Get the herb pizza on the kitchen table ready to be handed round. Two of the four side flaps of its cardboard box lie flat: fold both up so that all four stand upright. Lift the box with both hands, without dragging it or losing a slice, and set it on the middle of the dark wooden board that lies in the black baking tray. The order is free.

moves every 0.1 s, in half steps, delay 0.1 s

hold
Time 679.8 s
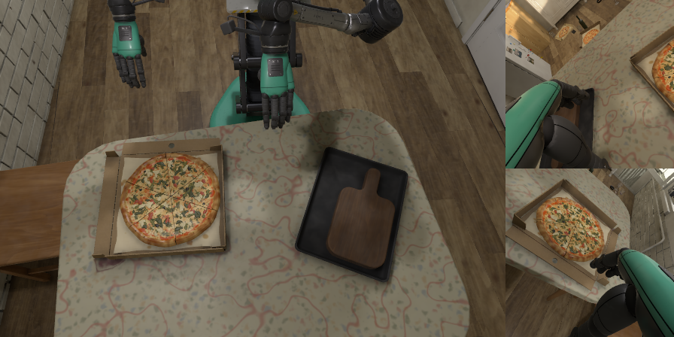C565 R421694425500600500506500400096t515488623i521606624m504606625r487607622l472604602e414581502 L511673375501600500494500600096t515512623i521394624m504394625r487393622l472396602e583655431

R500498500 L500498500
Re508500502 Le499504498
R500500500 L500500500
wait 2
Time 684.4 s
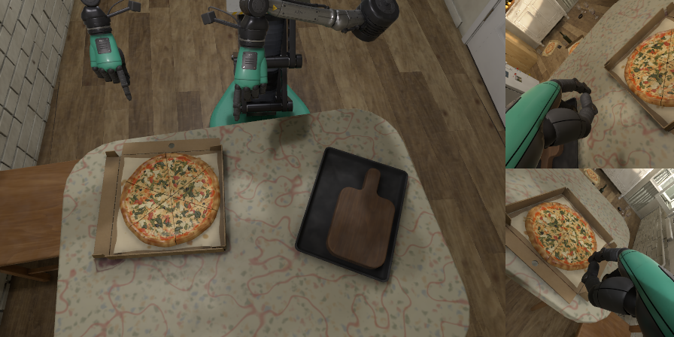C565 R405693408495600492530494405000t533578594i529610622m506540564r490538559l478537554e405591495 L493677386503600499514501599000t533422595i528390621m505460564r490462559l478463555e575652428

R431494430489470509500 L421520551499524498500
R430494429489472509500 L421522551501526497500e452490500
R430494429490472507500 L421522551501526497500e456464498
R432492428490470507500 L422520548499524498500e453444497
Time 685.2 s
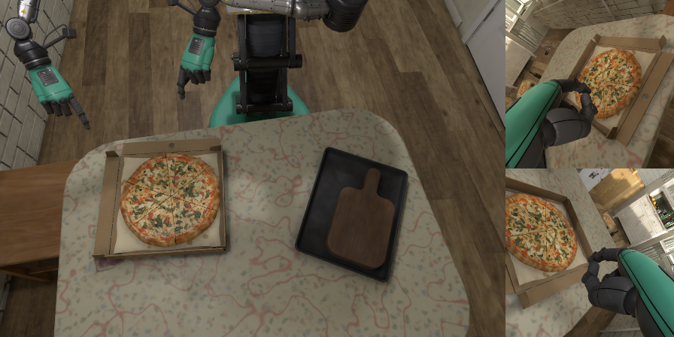C565 R377690378491597476567487427000t533578594i529610622m506540564r490538559l478537554e394617475 L461686407506600496547501588000t533422595i528390621m505460564r490462559l478463555e554643429

R461496461493486504500 L458512527500514500500
R476496475495492503500 L473506517
R492498488497496502500
hold
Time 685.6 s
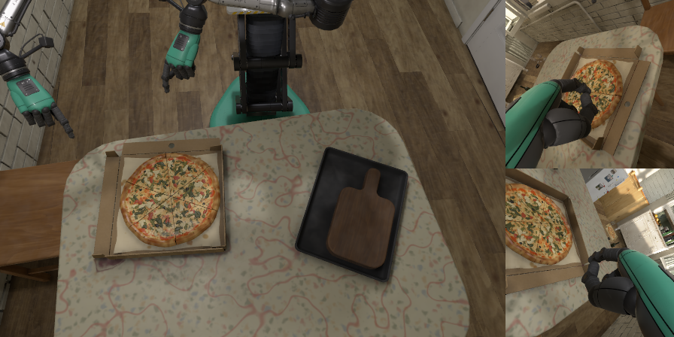C565 R370690372492595471574487434000t533578594i529610622m506540564r490538559l478537554e395623467 L453688411507600495554500584000t533422595i528390621m505460564r490462559l478463555e550643431

hold
hold
hold
R500502500 L500504500
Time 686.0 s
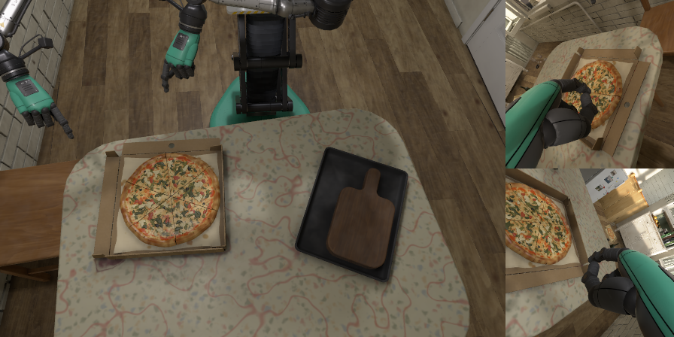C565 R370690372491595471574486434000t533578594i529610622m506540564r490538559l478537554e395623467 L454688411506600495554501584000t533422595i528390621m505460564r490462559l478463555e550644431

R500512500e501510497 L500512500e499534498
R502526499502500499500e499524496 L502526499e498564497
R502542499e498538497 L502540499e497584495
R501548497e497544499 L501546497e497586495
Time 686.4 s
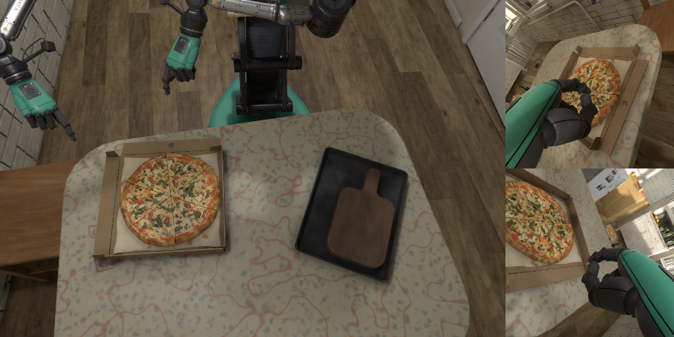C565 R370695372492596472574487434000t533578594i529610622m506540564r490538559l478537554e395627467 L454693411506600495554501584000t533422595i528390621m505460564r490462559l478463555e549654430

R499558498e494550499 L500558500e495592496
R500552500e496548501 L498552501500502500500e494582494
R501548502e494548502 L498548501e494576494
R501542502e495546503 L500542500500500500500e493568493
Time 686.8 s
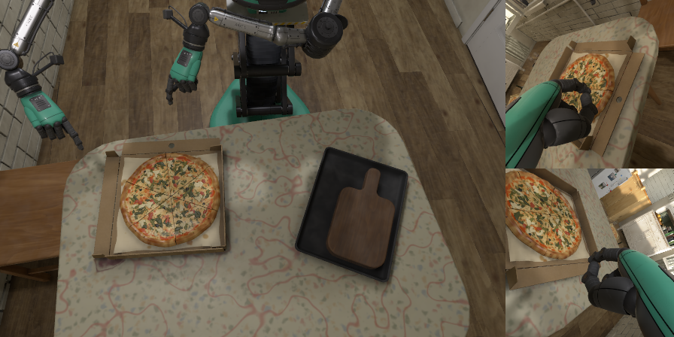C565 R370706371492595472574487434000t533578594i529610622m506540564r490538559l478537554e394637467 L454704411506600496554500584000t533422595i528390621m505460564r490462559l478463555e549672429

R500542500e497546502 L501542502e493568493
R500542500503500501500e496546501 L500540500e493568493
R500544500e496546501 L500544500e493570493
R500540500500500500500e498542501 L502540499e492566491
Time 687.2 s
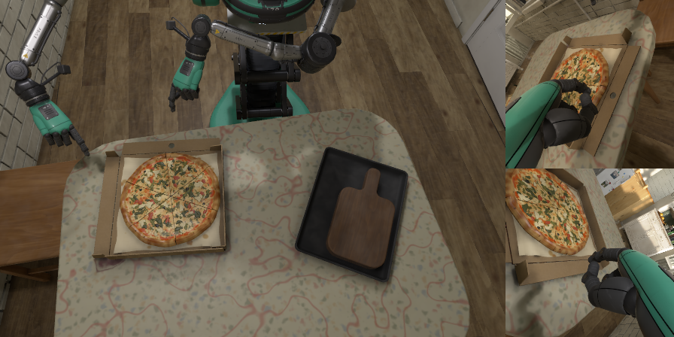C565 R370714371491596472574487434000t533578594i529610622m506540564r490538559l478537554e393644467 L454712411506600496554500584000t533422595i528390621m505460564r490462559l478463555e548683428

R500542500e498544501 L501542502e492570491
R500542500e498544501 L501544502e488574493
R500542500e500542500 L500544500e490574495
R500538500e502538499 L500538500e487570494
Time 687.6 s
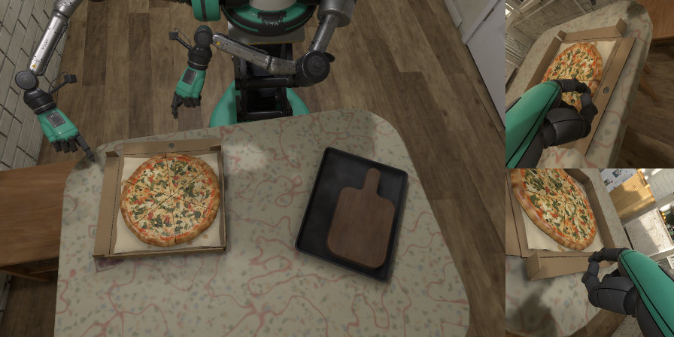C565 R370725371491596472574487434000t533578594i529610622m506540564r490538559l478537554e393656467 L454723411506600496554500584000t533422595i528390621m505460564r490462559l478463555e545701426

R501538502e503536498 L500538500e485572495
R501536502e503534498 L501536502e483574496
R501526502e506528498 L500528500e481570496
R501512502497500499500e507518500 L499514503e481554500
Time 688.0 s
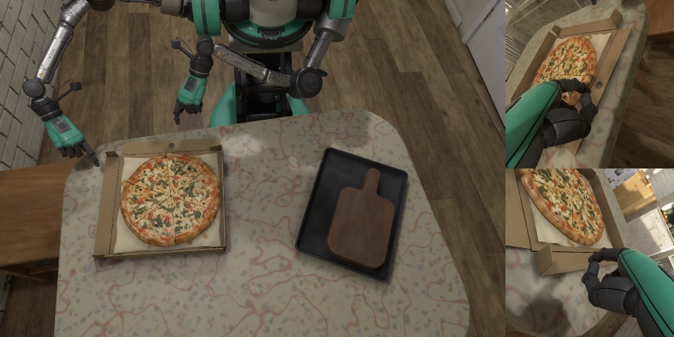C565 R370732371491596472574487434000t533578594i529610622m506540564r490538559l478537554e394663467 L454730411506600496554500584000t533422595i528390621m505460564r490462559l478463555e542716425

R501500502 L499502503497500499500e488528503
hold
hold
hold
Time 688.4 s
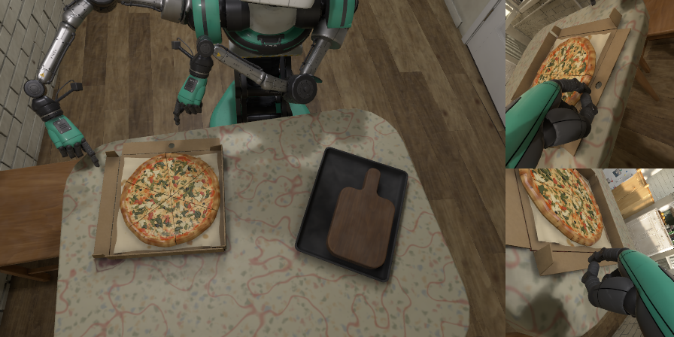C565 R370731372492595470574486434000t533578594i529610622m506540564r490538559l478537554e394663467 L454730411506600494554501584000t533422595i528390621m505460564r490462559l478463555e540719426

hold
R495516489505500497500 L503518498e511500495
R490528480510500493500 L504530499e521496489
R484538479513500491500e492558455 L504538499e523494485
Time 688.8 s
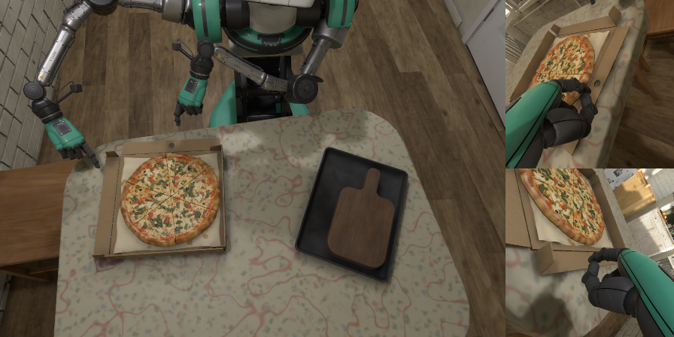C565 R370734370494596474574487434000t533578594i529610622m506540564r490538559l478537554e394667463 L454733411506600495554501584000t533422595i528390621m505460564r490462559l478463555e542719425

R484534482513502491500 L503538498e521494484
R483530485513502491500 L504534499e519492485
R486528483512500492500 L506530498503500501500e518490488
R488530482509500492500 L504530499e517490489
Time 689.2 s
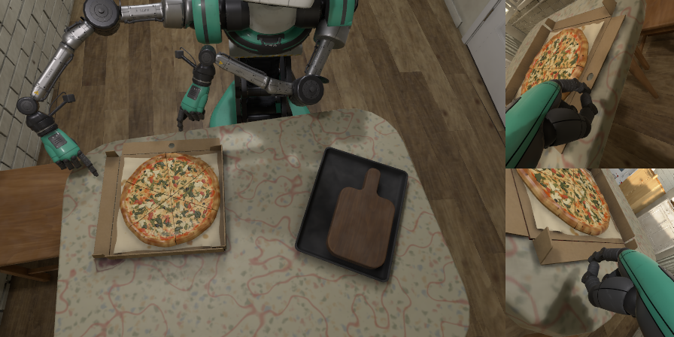C565 R366741366500599483572488432000t533578594i529610622m506540564r490538559l478537554e395675452 L455740411506600495554501584000t533422595i528390621m505460564r490462559l478463555e546717422

R492532484507500493500 L504528499e513492491
R494534487507500496500 L502524499e509492492
R497530492 L500520500e507492493
R502526499 L500520500e506492494
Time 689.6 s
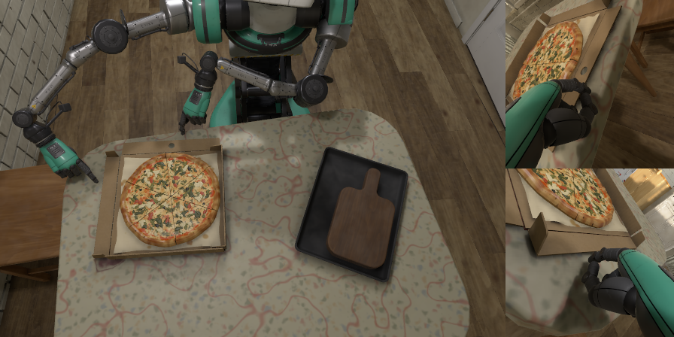C565 R365748364504599488572489431000t533578594i529610622m506540564r490538559l478537554e399682441 L455746410506600496554500584000t533422595i528390621m505460564r490462559l478463555e549715420

R503516501 L500512500
L500504500
Li500501501
hold
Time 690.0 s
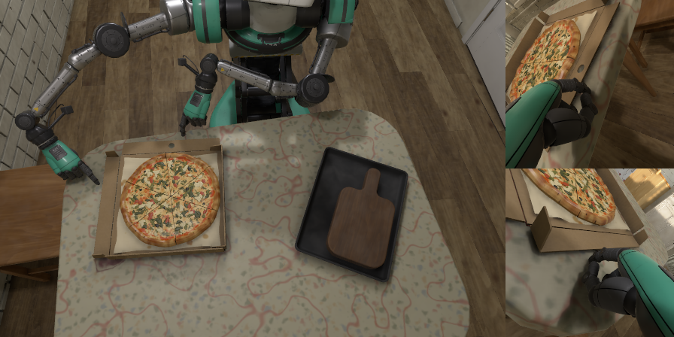C565 R365749364504599487572488431000t533578594i528610621m506540564r490538559l478537554e399683441 L455747410506600495554501584000t533422595i528390621m505460564r490462559l478463555e549715420

Ri501499500 Li501501501
R500510500 L500506500
R500514500 L500510500e502490496
R500514500i502499500 L500510500e501488494
Li501501500
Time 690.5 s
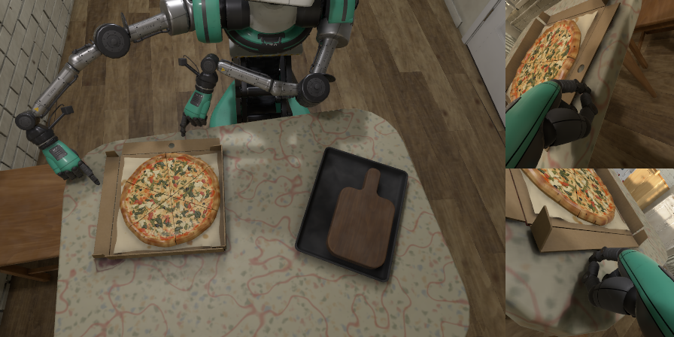C565 R366749364505599486571487431000t533578594i528611621m506540564r490538559l478537554e399683440 L455747411505600495554502584000t533422595i529389621m505460564r490462559l478463555e550713419

hold
Ri502498501
Ri502497501 L499508496i501502501
R511506498i502497502 L501504483502502496500e501486494
R523502495e498470508 L500502464i501503501e506470487
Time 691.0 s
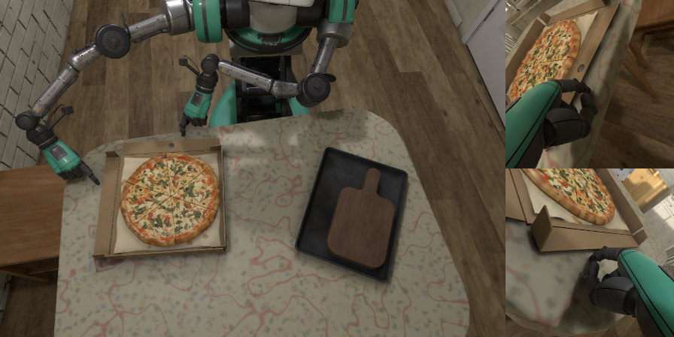C565 R366749364505599486571487431000t533578594i528611621m506540564r490538559l478537554e399683441 L455747410505600494554502584000t533422595i529389621m505460564r490462559l478463555e550712418

R523502495504496502500i502497502 L501502461e506466487
R518504498 L503502472i499501500e505474490
R513502501i502500500 L504500483i498500500e503480493
R511500502i503500500 L503498486e501480494
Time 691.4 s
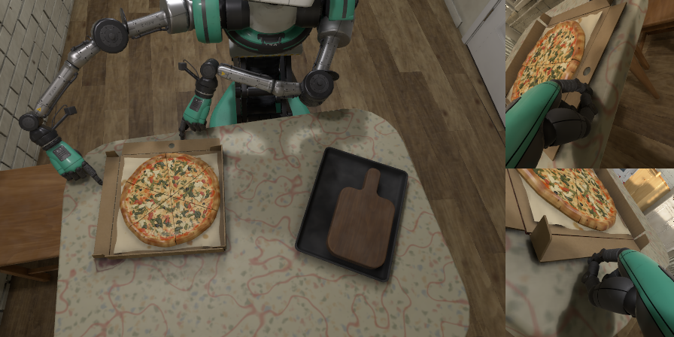C565 R369748363505599487572487432000t533578594i527607623m506540564r490538559l478537554e398679443 L455747405505600495556502583000t533422595i531393622m505460564r490462559l478463555e551707416

R507494500502500503500 L501492490i497498500e499482496
R506488501 L500486493e498486497
R508480502i503503498 L500478493i498496499e499484496
R511476502i502504498 L501474490e501476494
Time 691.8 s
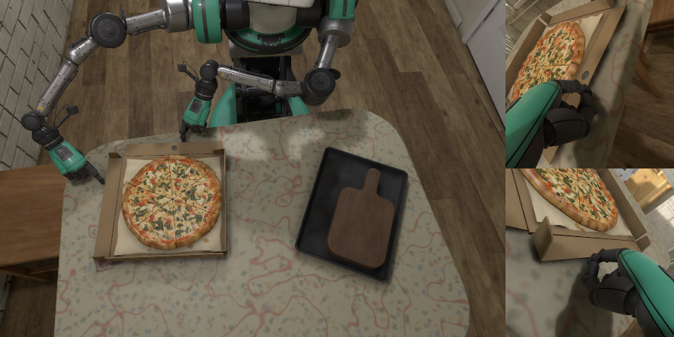C565 R371747363504599487572488432000t533578594i529606623m506540564r490538559l478537554e398676444 L456746403506600495555500584000t533422595i528393623m505460564r490462559l478463555e551704415

R516474502i502505498 L501474487e501472494
R518476502i501504498 L502476484i500496498e503470493
R521478503i500504498 L501480480i501497498e504472495
R523482502 L502482477e504474495
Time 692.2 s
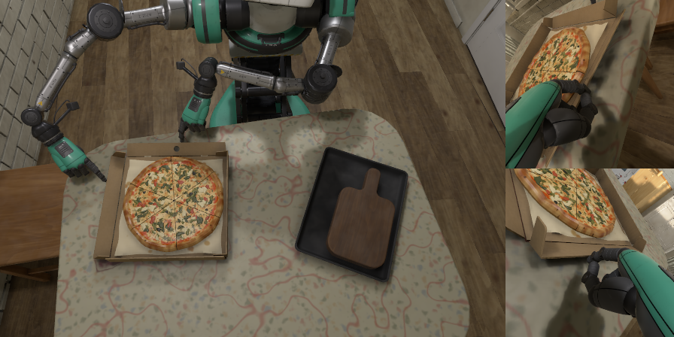C565 R374741363504599487572489432000t533578594i530609622m506540564r490538559l478537554e397671449 L456740400506600495555501584000t533422595i528390621m505460564r490462559l478463555e552698414

R527488501i500502499 L501488473e504472495
R530498502i499501500 L502498470e505480497
R527502501 L501504473i500500501
R520504501i499499501 L501504483i500501501
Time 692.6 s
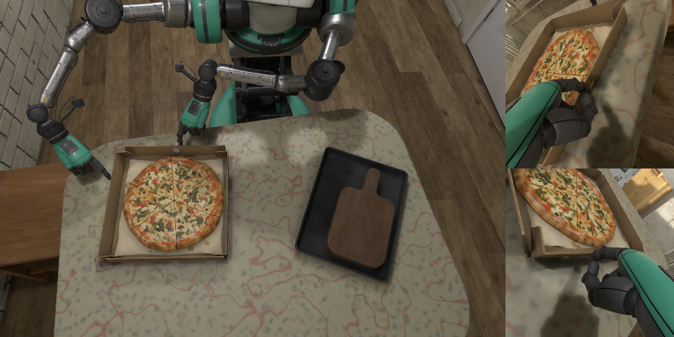C565 R379740364504599488572489432000t533578594i530611620m506540564r490538559l478537554e396669452 L456738395506600495555500584000t533422595i528389620m505460564r490462559l478463555e552694413

L502504492i500502501
hold
R497492499 L499492503
R491482501 L499482510
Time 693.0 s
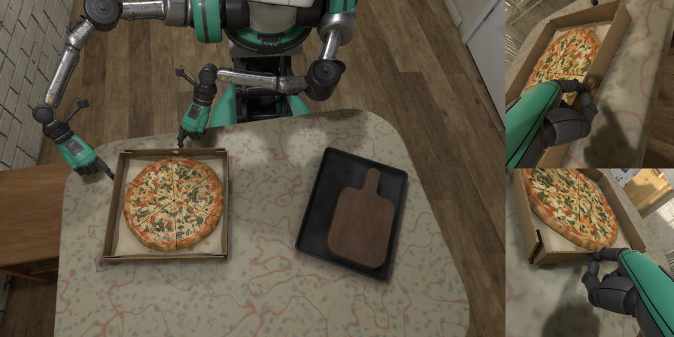C565 R381740364504599488572489432000t533578594i529610621m506540564r490538559l478537554e396668453 L456739393506600495555500584000t533422595i529390621m505460564r490462559l478463555e553694413

R483456499 L500456519e499458498
R476434499 L499434524e499420498
R483442499 L500444519e498428501
R491474501 L499476510
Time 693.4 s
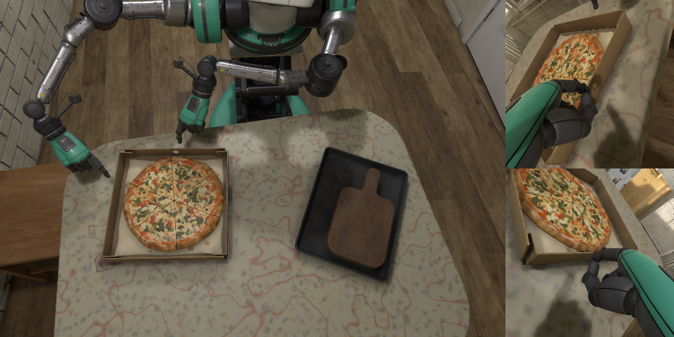C565 R377730364504599487572489432000t533578594i529610621m506540564r490538559l478537554e397665452 L456729396506600495555501584000t533422595i528390621m505460564r490462559l478463555e552682413

hold
hold
hold
L501498502t500504505m500501502
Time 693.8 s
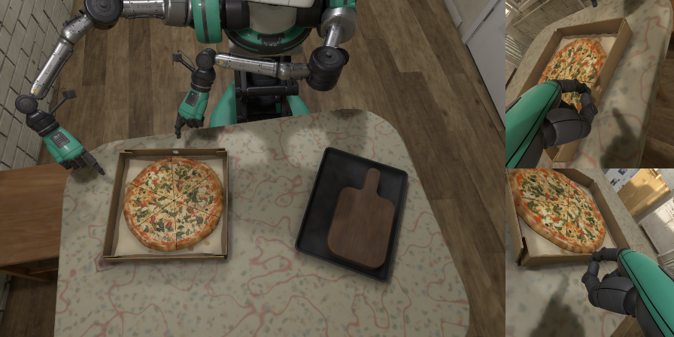C565 R377729364504599488572489432000t533578594i529610621m506540564r490538559l478537554e398665452 L456728397506600495555500584000t533422595i528390621m505460564r490462559l478463555e552682413

Lt498521519i497501501m500503516r500503508l500502503
Lt492554531i494504503m500481549r499496539l501504521
Lt487579523i493507503m499451557r496462561l498486546
Lt487561511i496503502m499439541r497437551l493447548
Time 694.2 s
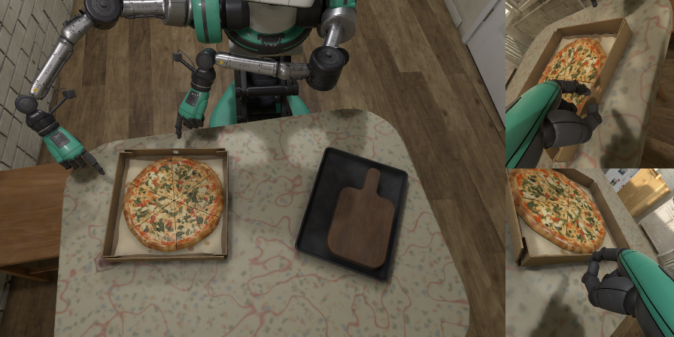C565 R377729364504599488572489432000t533578594i529610621m506540564r490538559l478537554e398665452 L456727397506600495555500584018t529456622i524392623m505455600r490465585l479467568e552682413

Lt489540497m499458513r498437522l493435526
Lt494517496m499479501l496449501
Lm500488499r500485498l500481495
Ll501493497
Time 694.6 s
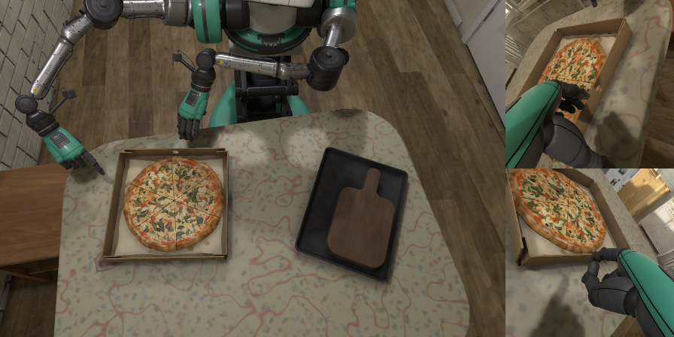C565 R377729364504599488572489432000t533578594i529610621m506540564r490538559l478537554e398665452 L456727397506600495555500584096t516510624i522394624m504400626r487397622l472401605e552682413

Rt500500501 Ll500496498
Rt499491511i498499501m500498507r500499502
Rt495464528i496498502m500503531r500497517l501497508
Rt490435530i494496502m499527553r498513549l501501533 Ll500499499
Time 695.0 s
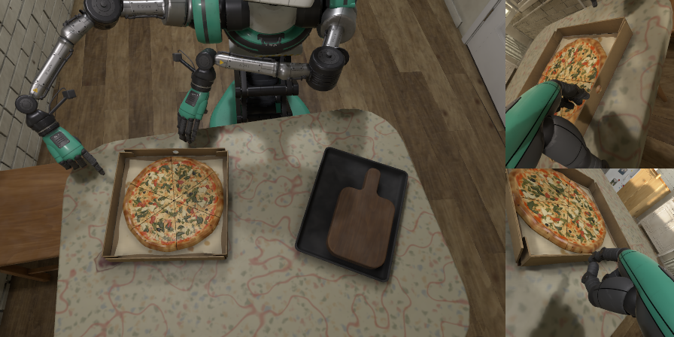C565 R377729364504599488572489432000t533573601i528610622m506539568r490537561l478537554e398665452 L456727397506600495555500584096t516512623i522394624m504394625r487394622l472396603e552682413

Rt485425517i494496502m498560551r497550560l497529552
Rt486444502m499555529r497566542l492561541
Rt491469495m500534507r499550514l494565514
Rm500518500l498536497
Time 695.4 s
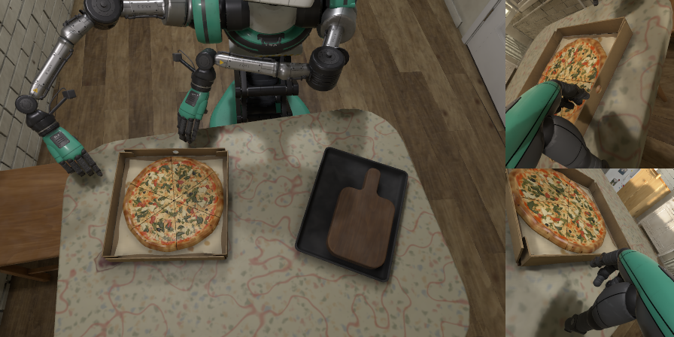C565 R377729364504599488572489432090t517495625i521606624m504594626r487589624l473578610e398665452 L456727397506600495555500584096t516512623i522394624m504394625r487394622l473399604e552682413

Rt499496499r500512498l500515494
Rl500506497
hold
R503498501t500506502i500499501m500498500r500500499l500499501 L502498499t499494501i499505501m500502500r500501500l499503502
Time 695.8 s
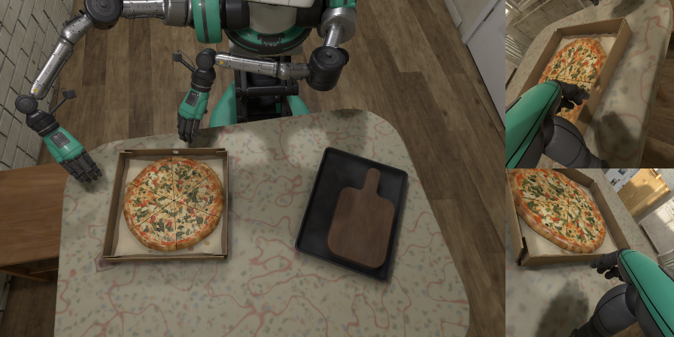C565 R377729364504599488572489432096t515488623i521606624m504606626r487606622l472604603e398665452 L456727397506600495555500584096t516512623i522394624m504394625r487394622l473399604e552682413

R511484498491492504500t500511501i500493501m500493499r500493500l500494503 L510484475494510499500t499488501i499511501m500507500r500507500l500507504
R521466491481484508500t500511501i500488501m500488500r500489500l501492504 L522468443488524496500t500484501i500515501m500512500r500511500l500511505
R527466490475480509500t500511500i500490500m500488500r500488500l501493503 L532470417485532495500t500487500i500513500m500512500r500511500l500510503
R530480490473478510500t500510500i500494499m500488500r500489500l500495503 L535486411484534494500t500488500i500512500m500512500r500511500l500509502e548496490
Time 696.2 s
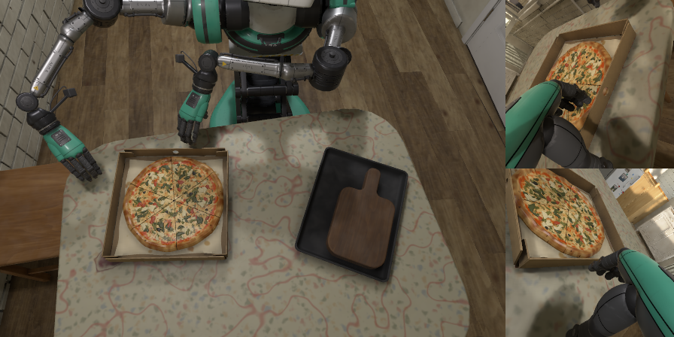C565 R379725362501598479577486438082t515499625i521595627m504597625r487597622l472597606e397664456 L459723389507599489564504577077t515498624i521408625m504403625r487403622l472408608e558681412

R527494490470478510500t500511500i500493499m500488500r500489500l500493503 L537498409482534495500t500486500i500512500m500512500r500511500l500511500e547500491
R527500490470478510500t500512500i500489500m500488500r500488500l500489502 L535500411482534495500t500485500i500512500m500512500r500511500l500512500e546506494
R527500490473478510500t500511500i500489500m500488500r500489500l500489501 L537500409482534495500i500512500m500512500r500511500l500510500e540510495
R528500491473478510500t500510500i500488500m500488500r500488500l500489500 L537500409482534495500t500498500i500505500m500512500r500512500e536512496
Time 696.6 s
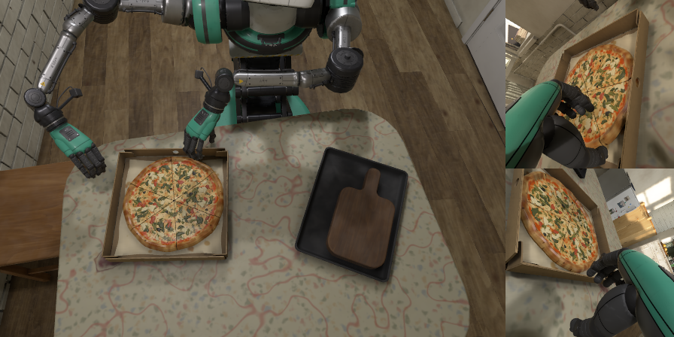C565 R385723359499591460587481455055t515513625i521584626m504582625r487583622l473586610e394667462 L466723370508597476581508559046t515481624i521423625m504418625r487417622l472423609e567681410

R527500490473478510500t500508500i500489500m500495500r500495500l500490500 L537500409482534495500t500499500i500504500m500505500r500507500e529514498
R527504490473478510500t500502500i500495500m500495500r500495500l500495500 L537500409482536495500t500502500i500501500r500506500e522518497
R528502489470478510500t500502500i500496500r500497500l500496500 L537498409482536495500t500494499i500505499m500500499e516518499
R527504490470478510500t500504499i500497499m500497499 L537502409482536495500t499500500i500501500m500501500e507522500
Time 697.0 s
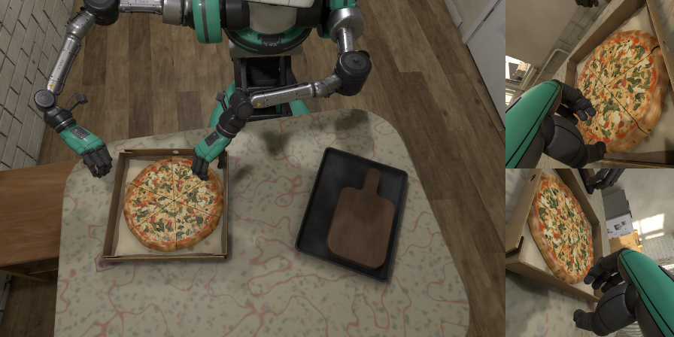C565 R390723356500582443594481473038t515521625i521573626m504573625r487574622l472575609e392673465 L474723350504593463593510535038t515480624i521428625m504426625r487427622l472426609e571685410

R526506488473478510500t500501500i500498500m500499500l500499500 L537502409481534496500t500496500i500502500e494522499
R526510488473478510500 L535504411481534496500t501489498i500505499m500504500
R527520490473480510500t500499500 L533518422482530495500t501500500i500499500m499500500
R524532489473480510500 L525532436487526494500t500503500m500501500e466520503
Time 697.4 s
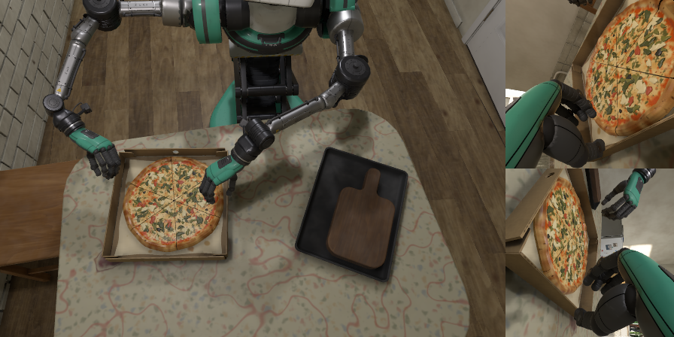C565 R396724353505569428598485492034t515522625i521571626m504571625r487572622l472574609e391680466 L481723331497588452599509511026t515472623i521433625m504428625r487428622l472426609e568690410

R517526494483486506500 L515528461491516497500e475508502
R506512498 L506510484e490500499
R501498502
R499500503500500500500 L501498502500500500500
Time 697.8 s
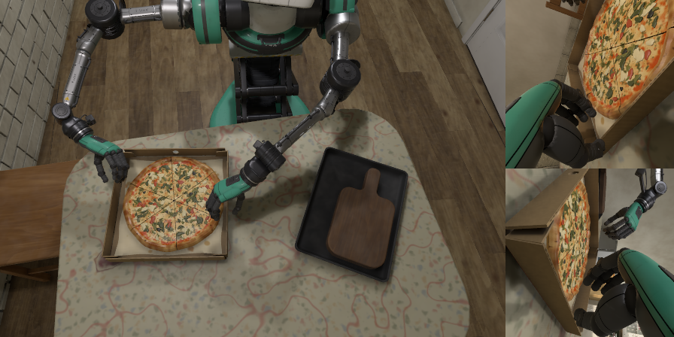C565 R399728352508561421599488501034t515522624i521571626m504571625r487572622l472574609e390684466 L484728324494585448600508501034t515477624i521429625m504428625r487428622l472426609e565691410

R500500500 L500500500
hold
Rt500501500i500497500m500498500r500498500l500498500 Li500501500m500502500r500503500l500501500
R499512503500498500500t500505500i500494500m500495500r500494500l500495500 L502512499t500496500i500504500m500505500r500506500l500505500
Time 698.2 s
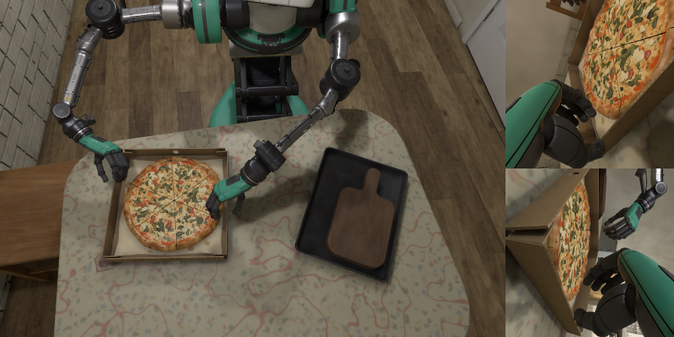C565 R399728352508561421599488501034t515522624i521571626m504571625r487572622l472574609e390685466 L484728324494585448600508501034t515477624i521429625m504428625r487428622l472426609e565691410

R498528501i500494500m500495500 L499528496r500506500
R497538499t500504500i500494500m500495500r500494500l500495500 L498538494i500504500m500505500r500506500l500505500
R497534499500498500500t500504500i500494500m500495500r500494500l500495500 L498536494t500497500i500504500m500505500r500506500l500505500
R499526503t500504500i500494500m500495500r500494500l500495500 L501528497i500504500m500505500r500506500l500505500
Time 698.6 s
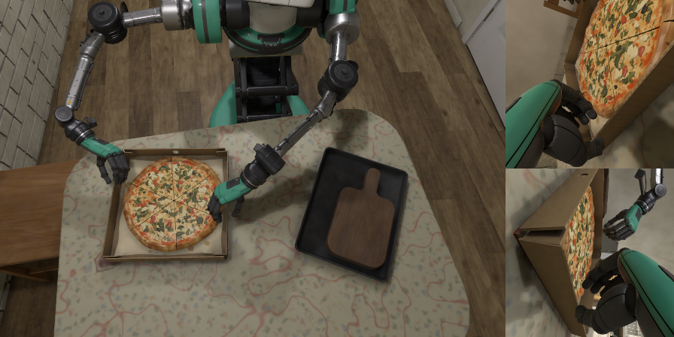C565 R398734352509561421599488502023t515527624i521563626m504565625r487565622l472568609e390692465 L484734323494585448600508501025t515474624i521434625m504434625r487436622l472432609e563694411

R501522502t500504500i500494500m500495500r500494500l500495500 L500524500498498501500t500497500i500504500m500505500r500506499l500506500
R500520500t500504500i500494500m500495500r500494500l500494500 L500520500t500497500i500504500m500505500r500506499l500506500
R500520500t500504500i500494500m500495500r500494500l500494500 L501522502t500497500i500504500m500505500r500506500l500506500
R501514502t500504500i500493500m500494500r500494500l501494500 L498514501t500497500i500505500m500505500r500505500l500506500
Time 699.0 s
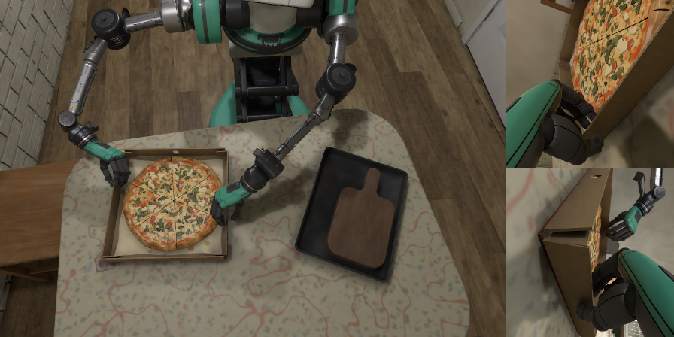C565 R398739352509561421599488503011t515532624i521556626m504559626r487557622l472561609e391696465 L484739323494585448600508502016t515470624i521439625m504441625r487443621l472439609e563697411

R501506502t500505500m500494500r500495499l501494500 L500506500t500496500i500505500m500505500r500505500l501506500
Rt500505500m500494500l500494500 Li500505500m500505500l501505500
Rt500506498i500496498m500499499r500495500l500493500 Lt499496500i500505500m500505500
Rt502518492i499490495m500498497 Lt499496500i500505500
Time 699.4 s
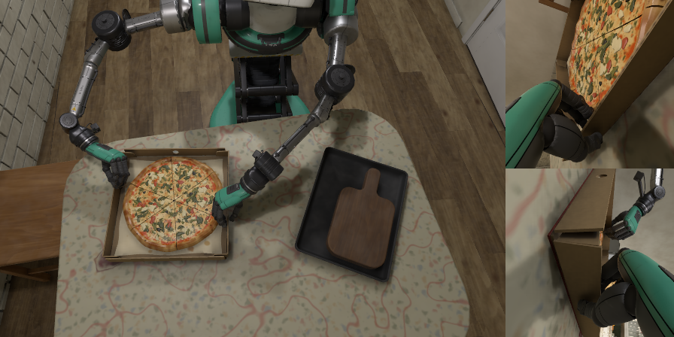C565 R398740352509561421599488503001t515535625i521551626m504552626r487552622l472554609e391696465 L483740323494585448600508501006t516467624i521445625m504447626r487448622l473446610e563697411

Rt504530485i498484492m500495495r501495498 Lt500496501i500504500
Rt504534483i498483492m500494496r502493497 Lt500497499i500502499r500502500l500502500
Ri498482491m501494497l500499500 Lt502484494i499508496m500505497r500504500l500504500
R500494500i496482491r501494497 L501494502t504471486i499514493m500509495
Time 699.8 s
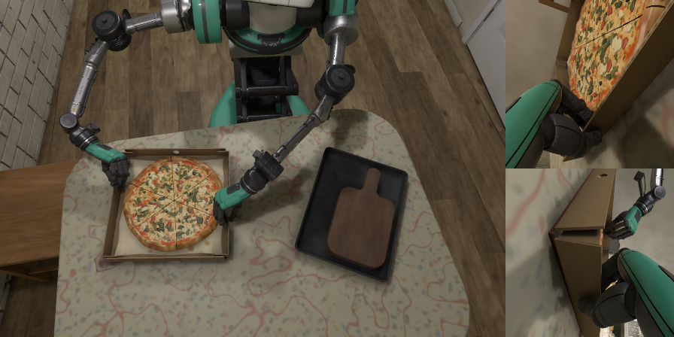C565 R398740352509561421599488503000t516537623i523549625m504551623r487550622l472550609e391696465 L483740323494585448600508502001t515464625i521449625m504449626r487449622l473448610e563697411

R500484500 L501484502t505466483i499517492m501510494r502506497
R502468499i498481491r501494497 L498468501i498516492r502507497
R501448502 L499448503t504467483i498517492m501511495
R501436502 L498436504r501506497e505462497
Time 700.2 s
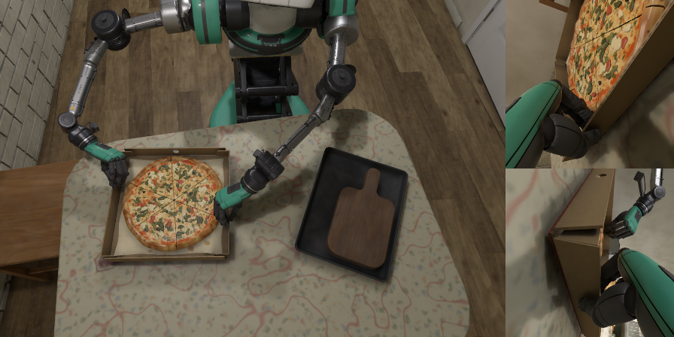C565 R398737352509561422599488503000t516537624i521549625m505550623r487550622l472549609e390693465 L484737323494585448600508501000t516463624i521451624m506450625r487450622l473451609e563695411

R501430502 L499428503i498516492m500510495e503452498
R501438502499500498500 L501438502500500500500e500458500
R501462502 L501462502
hold
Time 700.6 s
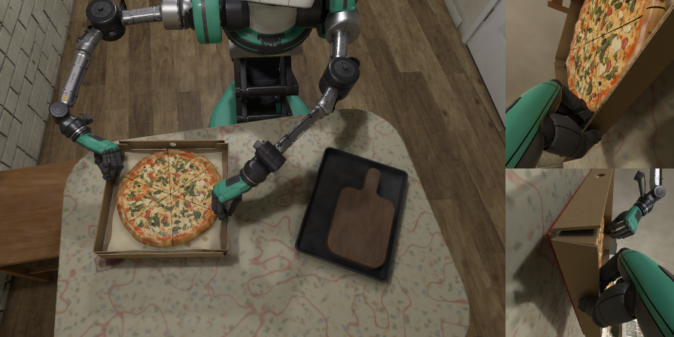C565 R398724352510561421599488503000t516537624i521549625m505550623r487550622l472549609e390685466 L484724323494585447600508501000t515463624i521451625m504451625r487451622l473451609e564687411

hold
R500496500
hold
hold
